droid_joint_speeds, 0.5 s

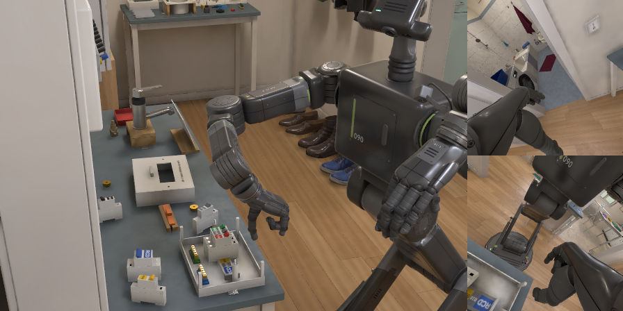R joints 82 12 -84 77 116 -97 -97, 381 14 153, 1 -1 -100, -97 26 -1, 35, tips 15 12 124, 15 81 125, 6 43 74, -10 41 66, -21 39 60. L joints 96 74 -46 98 83 -104 20, 407 449 446, 0 -1 -100, -100 0 0, 96, tips 15 12 123, 21 -106 124, 4 -106 125, -13 -107 122, -28 -104 102. Torso joints 315. Base. Camera 1103 1036 991, -46 -76 -45, -86 52 1

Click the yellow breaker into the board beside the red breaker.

[0.00, -0.03, 0.00, -0.02, 0.00, 0.00, 0.02, 0.64, 0.000, 0.000, 0.000, 0.000, 0.000, 0.000, 0.000, 0.000, 0.000, 0.000, 0.000, 0.000, 0.000, 0.000, 0.000, -0.02, 0.03, 0.00, -0.02, 0.01, 0.02, -0.03, 0.00, 0.000, 0.000, 0.000, 0.000, 0.000, 0.000, 0.000, 0.000, 0.000, 0.000, 0.000, 0.000, 0.000, 0.000, 0.000, 0.000, -0.001, 0.002, 0.001]
